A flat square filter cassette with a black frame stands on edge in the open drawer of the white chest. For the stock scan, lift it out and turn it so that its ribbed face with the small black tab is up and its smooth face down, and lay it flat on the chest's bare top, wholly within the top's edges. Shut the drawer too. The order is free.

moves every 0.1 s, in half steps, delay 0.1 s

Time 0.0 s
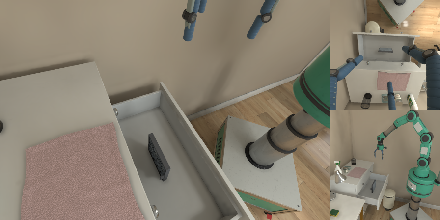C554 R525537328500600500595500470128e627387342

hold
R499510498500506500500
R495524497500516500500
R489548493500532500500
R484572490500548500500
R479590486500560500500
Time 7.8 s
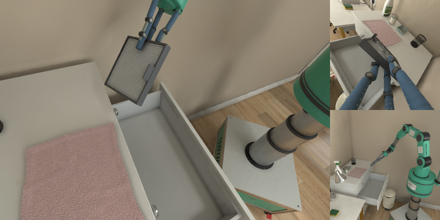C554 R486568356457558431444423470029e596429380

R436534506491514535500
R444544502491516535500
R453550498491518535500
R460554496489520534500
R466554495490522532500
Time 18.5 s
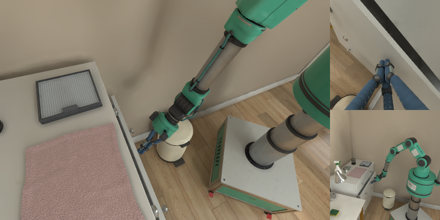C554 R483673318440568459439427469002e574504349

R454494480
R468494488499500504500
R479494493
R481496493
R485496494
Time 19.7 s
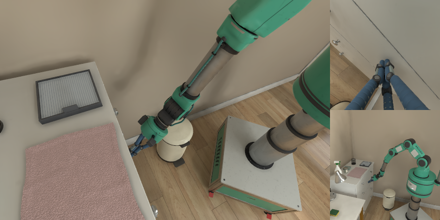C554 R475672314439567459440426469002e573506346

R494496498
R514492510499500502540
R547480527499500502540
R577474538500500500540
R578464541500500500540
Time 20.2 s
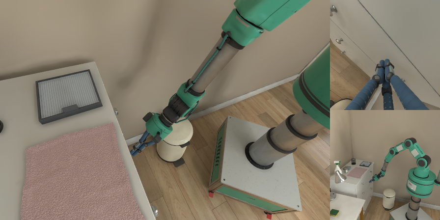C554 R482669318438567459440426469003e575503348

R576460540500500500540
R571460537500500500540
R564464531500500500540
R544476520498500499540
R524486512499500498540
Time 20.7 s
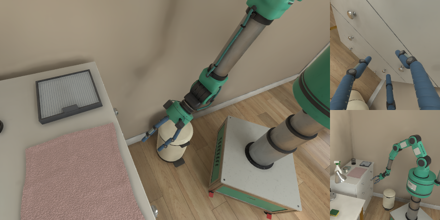C554 R500659327437567459441426469099e583489355

R507496504501498498526
hold
R502500501
hold
hold
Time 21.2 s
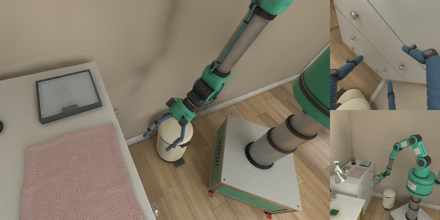C554 R502658328438567459440426469128e584486356

hold
hold
hold
hold
hold
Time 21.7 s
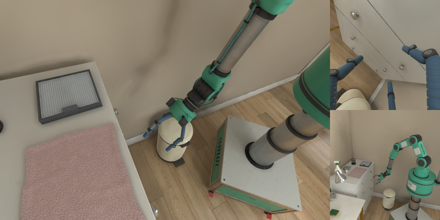C554 R502658328438567459440426469128e584486356

hold
hold
hold
hold
hold
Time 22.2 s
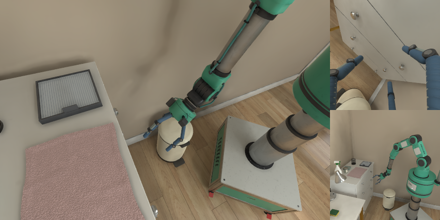C554 R502658328438567459440426469128e584486356

done
